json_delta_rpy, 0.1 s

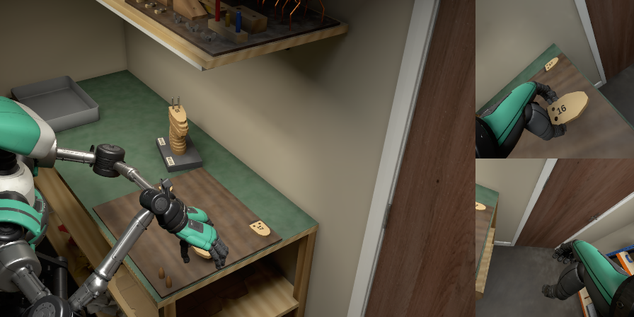R 524 -362 278, 1 0 -100, 98 -21 1, 61, tips 15 9 124, 21 85 126, 4 85 125, -12 86 122, -28 88 109. L 575 -60 60, 2 0 -100, -94 -34 -2, 48, tips 15 -13 125, 23 -77 126, 7 -77 126, -10 -41 61, -21 -40 55. Base. Camera 316 -1337 1248, 24 80 -56, 96 -26 3

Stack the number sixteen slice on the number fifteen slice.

{"right": {"grip": 0.65}, "left": {"grip": 0.35, "ring": {"ring_x": 0.1, "ring_y": -0.9, "ring_z": -2.6}, "little": {"little_x": -0.3, "little_y": -1.3, "little_z": -2.0}}}
